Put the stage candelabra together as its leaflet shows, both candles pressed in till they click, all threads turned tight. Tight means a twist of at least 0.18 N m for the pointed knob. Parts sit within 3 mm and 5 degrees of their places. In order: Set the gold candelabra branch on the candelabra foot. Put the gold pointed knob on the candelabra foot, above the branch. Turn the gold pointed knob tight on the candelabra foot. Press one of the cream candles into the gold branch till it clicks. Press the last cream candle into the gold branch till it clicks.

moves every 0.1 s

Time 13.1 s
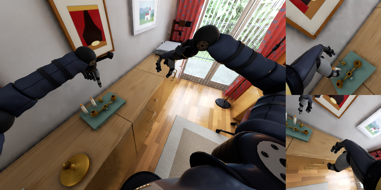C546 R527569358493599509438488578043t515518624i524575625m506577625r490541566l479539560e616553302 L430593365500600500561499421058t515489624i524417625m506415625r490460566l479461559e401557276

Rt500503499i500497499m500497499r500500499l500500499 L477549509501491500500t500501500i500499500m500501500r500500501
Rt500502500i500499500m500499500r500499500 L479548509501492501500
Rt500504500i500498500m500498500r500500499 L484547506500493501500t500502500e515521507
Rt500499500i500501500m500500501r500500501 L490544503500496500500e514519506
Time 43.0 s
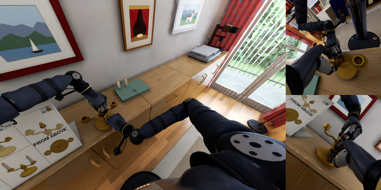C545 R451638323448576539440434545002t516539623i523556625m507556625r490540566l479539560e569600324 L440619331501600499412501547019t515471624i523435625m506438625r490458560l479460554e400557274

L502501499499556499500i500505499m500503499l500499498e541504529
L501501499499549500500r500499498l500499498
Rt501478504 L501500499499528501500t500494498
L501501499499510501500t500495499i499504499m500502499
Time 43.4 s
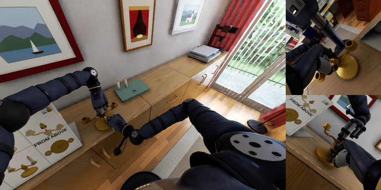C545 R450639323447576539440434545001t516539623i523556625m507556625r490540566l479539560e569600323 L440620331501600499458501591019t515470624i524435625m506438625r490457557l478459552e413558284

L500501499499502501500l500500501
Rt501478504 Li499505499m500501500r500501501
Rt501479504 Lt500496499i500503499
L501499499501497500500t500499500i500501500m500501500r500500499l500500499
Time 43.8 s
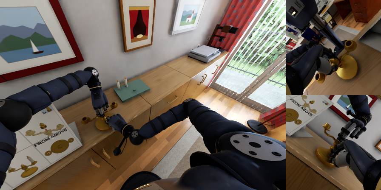C545 R451639323447576539440434545001t516539624i523556625m507556625r490540566l479539560e569600324 L440620331501600498460502592019t514471624i524435625m506438625r490458558l478459552e414558284

L500498499502489501500t500501500i500499500m500499500r500499499
L500499499502472501500t500502500i500497500m500497500e473502484
L500501499501456500500t501503500i500496500m500496500
L500501499500449499500t501504500i500495500m500493500r500500501l501500501e457505468
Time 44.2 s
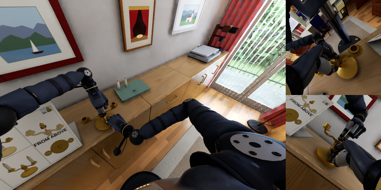C545 R451639323447576539440435545001t516540624i523556625m507556625r490540566l479539560e569600323 L440619331499600501429499570025t514474624i524433625m506436625r490457557l478459551e405557278

L500501500500448499500t501504500i500497500r500501502l501502503
L500501500500447499500t501502500r500503504l501503503e459499460
Rt501478504 L500501501500447499500r500501503l500501505
Re479502501 L500502500500447500500t500499500l500500504e468492460
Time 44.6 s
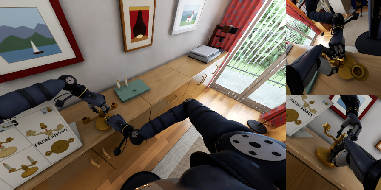C545 R451640323447576539440435545002t515539624i523556625m507556625r490540566l479539560e569600323 L440620331500600500400500500032t515477624i524430625m506430625r491459560l479461555e390556264

L501503500500450500500r500500502l501500503
L502501501500456499500l500500502
L503501501500462500500r499500502l500500502e490477480
L503501501500466500500r499500502
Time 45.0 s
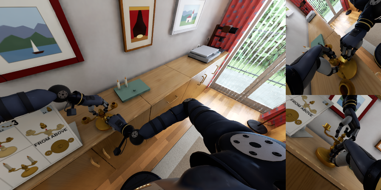C545 R451639323447576539440434545001t515539624i523556625m507556625r490540566l479539560e569600324 L440619331500600500421500439032t515476624i524430625m506430625r490459563l478461559e384544255

L505501500500471500500r500500502e502474494
L505502499499475500500r500500502e503480496
L504503498499477500500e499491494
Rt501478503 L503504498499476500500r500501501e491509491
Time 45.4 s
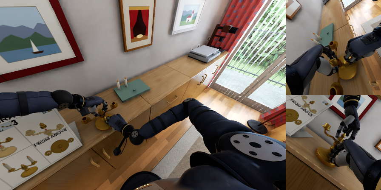C545 R451639323447575539440434545001t515540624i523556625m507556625r490540566l479539560e569600324 L440619331500600500450500414032t515476624i524430625m506430625r490459565l478461559e388531257

L501503499500471500500r500501501e483529488
L500502500500465500500e482538489
L500502501500461500500
Rt501478503 L501503501500456501500
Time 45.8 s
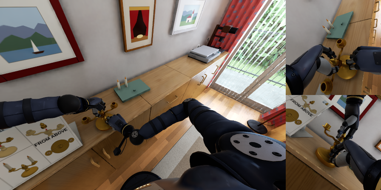C545 R451639323448576539440435545002t515539624i523556625m507556625r490540566l479539560e569600324 L440619331501600500497500400032t515476624i524430625m506430625r490460566l478461559e386542258

L503503501499451501500
L503502501499448500500e515508521
L502502502499448500500
L502502501499448501500e521505522
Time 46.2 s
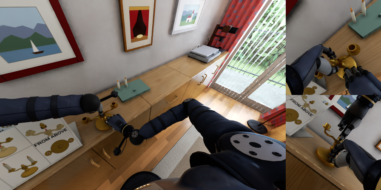C545 R451639323447576539440435545001t515539623i523556625m507556625r490540566l479539560e569600324 L440619331501600501565500424032t515476624i524430625m506430625r490460566l478461559e396546270

Rt501478504 L502503501499448501500e522503520
L501502501499448500500
L501502501499447500500e519506514
L501502501498447500500e517502511
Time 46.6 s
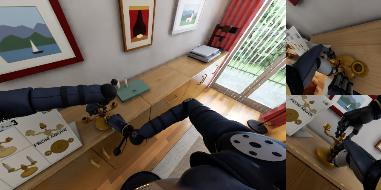C545 R451639323447576539440434545001t515539624i523556625m507556625r490540566l479539560e569600324 L440619331501600501600499492032t515476624i524430625m506430625r490460566l478461559e410548282

L502501501499451500500e513502508
L502501501499470500500
L501502501500489500500
hold
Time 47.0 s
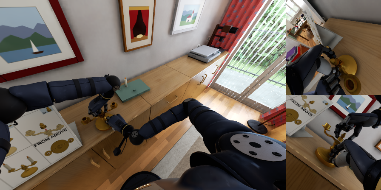C545 R451639323447576539440434545001t515539624i523556625m507556625r490540566l479539560e569600324 L440619331500600500593500538032t515476624i524430625m506430625r490460566l478461559e417549285

hold
hold
hold
L500502502
L499502502
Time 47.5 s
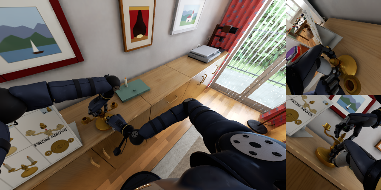C545 R451639323447576539440434545001t515539624i523556625m507556625r490540566l479539560e569600324 L440619331500600501593500537032t515476624i524430625m506430625r490460566l478461559e417549286

hold
hold
L501502501t500498500i500502500m500502500
Lt500495500i500505500m500505500
L500502501500502500500t500495500i500505500m500505500
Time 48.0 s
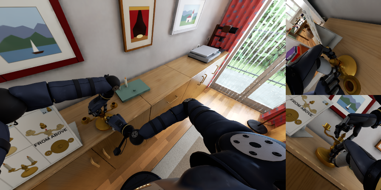C545 R451639323447576539440434545001t515539624i523556625m507556625r490540566l479539560e569600324 L440620331500600501593500537025t515473624i524433626m506433625r490460566l478461559e417549285

L500502501500503500500t500498500i500502500m500502500
L500502501499507500500t500493498i499503499m500503499r500500499l501500499
L500502501499513500500t501487496i499506498m500505497r500500497l501500497
L500501501500524500500t501490498i499504499m500504499e478491487
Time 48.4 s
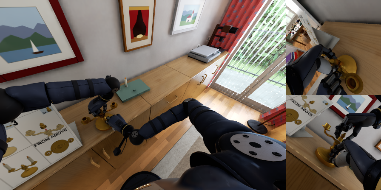C545 R450639323447576539440434545001t516539624i523556625m507556625r490540566l479539560e569600324 L440620331500600500597500522020t516471624i523437625m506436624r490460564l479461558e416548285

L500501501500535500500t500489497i500503499m500504498r500500497l501500497
L499501501500546500500t500487496i500504499m500505498r500500497l501500498e465485476
L499501501500552500500t499486496m500506498l501500498
L499501500500555501500t498485495r500500497l500500498e453487463
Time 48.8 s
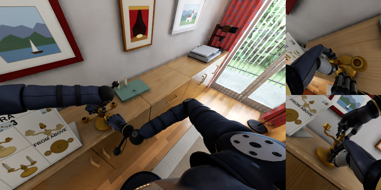C545 R450639323447575539440434545001t516539624i523556625m507556625r490540566l479539560e568600324 L440619331501600500590499455018t517471624i524439624m506437624r490460561l479461555e408541279

L499501500501555501500t498484495i499503499l500500498
Rt500478503 L499501501500555500500t497485495r500499497l500500498e450494453
L498501501500555500500t497487496i499502499m500504498l500499498e454496451
Rt499478503 L498501501500554500500
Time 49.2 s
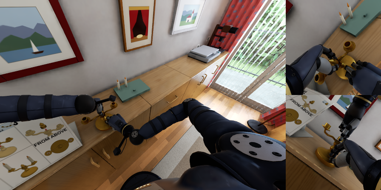C545 R450639323447576539440434545001t516539623i523556625m507556625r490540566l479539560e568600324 L440620331500600500529500404018t518470624i523438624m506437624r490460558l479460552e394537267

L498501501500551500500t496488497r500499499e467498457
L498501501501541500500t496487496l500499499
L499502501501530499500t496487496i500504499m500506498r499499499e489488479
L500503501499524499500t495487496r499499499l500499499
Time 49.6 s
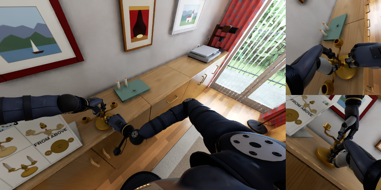C545 R451639323447576539440434545002t515538623i523556625m507556625r490540566l479539560e569600324 L440620331500600500474500404018t518469624i524437624m506436624r490459557l478459551e388534258

Rt500479504 L501503501499523500500t495488496r500499499
L501502501500523500500r500498499e491504489
L500501502501522500500e484520486
L500501503501523500500
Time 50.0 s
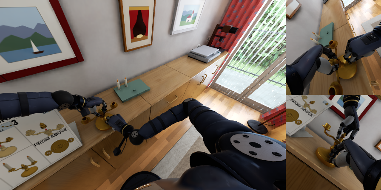C545 R450639323447575539440434545002t515539624i523556625m507556625r490540566l479539560e568600324 L440620331499600500443499418018t517469624i524438624m506436625r490457556l478458551e388531257

L500501503500522499500
L499501503500523499500
L499501503501526500500e486542491
Rt500480503 L499501504501533500500t495489496i499503499m500506498
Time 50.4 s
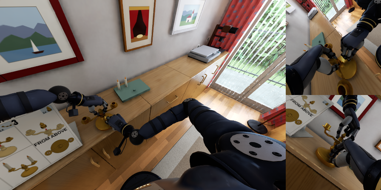C545 R451639323447576539440434545002t515539624i523556625m507556625r490540566l479539560e569600324 L440620331499600500417500444018t517469624i524437624m506436625r490457556l478458551e384543256

L499501504500540500500e501538508
L499501504500547499500e511534520
Rt500480504 L500501504500552499500e521526528
L501501504500555500500t495488496i499506499m499508497e529519534
